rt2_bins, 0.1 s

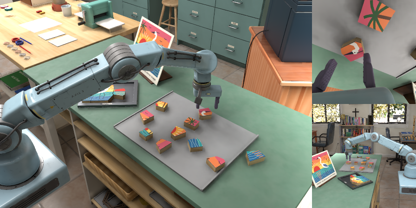R 705 -261 65, -1 0 -100, -67 74 0, 61. Base. Camera -91 -781 754, 58 56 -59, 69 -73 -1

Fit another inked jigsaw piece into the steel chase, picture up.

0 128 128 127 128 128 128 38 128 128 128
